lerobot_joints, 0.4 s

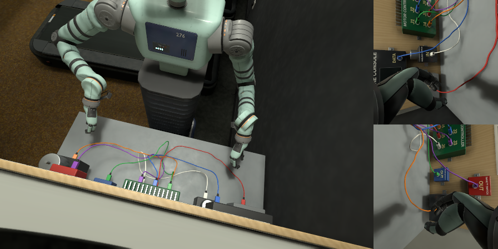R joints 5 59 -33 133 31 -86 44, 372 -302 147, 26 -49 -83, 88 48 -1, 25, tips 13 20 104, 20 58 105, 6 58 105. L joints -12 25 8 127 39 -82 -11, 367 395 142, 25 53 -81, -89 46 3, 25, tips 13 -21 104, 20 -59 106, 5 -59 105. Torso joints 406. Base. Camera 625 134 960, -42 -1 -91, -21 97 9
{"right_j1.pos": 5.3, "right_j2.pos": 58.7, "right_j3.pos": -32.6, "right_j4.pos": 133.2, "right_j5.pos": 31.0, "right_j6.pos": -86.0, "right_j7.pos": 44.0, "right_grip.pos": 31, "right_thumb_x.pos": 13.0, "right_thumb_y.pos": 20.5, "right_thumb_z.pos": 104.1, "right_index_x.pos": 19.9, "right_index_y.pos": 58.0, "right_index_z.pos": 105.1, "right_middle_x.pos": 5.7, "right_middle_y.pos": 57.9, "right_middle_z.pos": 105.1, "left_j1.pos": -12.0, "left_j2.pos": 24.9, "left_j3.pos": 8.5, "left_j4.pos": 127.4, "left_j5.pos": 39.0, "left_j6.pos": -81.5, "left_j7.pos": -11.5, "left_grip.pos": 31, "left_thumb_x.pos": 13.1, "left_thumb_y.pos": -20.6, "left_thumb_z.pos": 104.3, "left_index_x.pos": 20.1, "left_index_y.pos": -58.6, "left_index_z.pos": 105.5, "left_middle_x.pos": 5.1, "left_middle_y.pos": -58.5, "left_middle_z.pos": 105.1, "t1.pos": 405.8, "forward.pos": 0.0, "left.pos": 0.0, "turn_left.pos": 0.0}

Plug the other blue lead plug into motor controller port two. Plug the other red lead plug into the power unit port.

{"right_j1.pos": 0.6, "right_j2.pos": 61.4, "right_j3.pos": -29.6, "right_j4.pos": 132.3, "right_j5.pos": 27.8, "right_j6.pos": -83.6, "right_j7.pos": 46.4, "right_grip.pos": 31, "right_thumb_x.pos": 13.2, "right_thumb_y.pos": 19.9, "right_thumb_z.pos": 104.6, "right_index_x.pos": 19.8, "right_index_y.pos": 58.5, "right_index_z.pos": 105.1, "right_middle_x.pos": 5.7, "right_middle_y.pos": 57.8, "right_middle_z.pos": 105.0, "left_j1.pos": -12.9, "left_j2.pos": 22.2, "left_j3.pos": 8.4, "left_j4.pos": 129.1, "left_j5.pos": 35.3, "left_j6.pos": -81.9, "left_j7.pos": -8.7, "left_grip.pos": 31, "left_thumb_x.pos": 13.5, "left_thumb_y.pos": -20.6, "left_thumb_z.pos": 104.6, "left_index_x.pos": 20.0, "left_index_y.pos": -58.5, "left_index_z.pos": 105.5, "left_middle_x.pos": 5.1, "left_middle_y.pos": -58.6, "left_middle_z.pos": 105.0, "t1.pos": 405.8, "forward.pos": 0.0, "left.pos": 0.0, "turn_left.pos": 0.0}
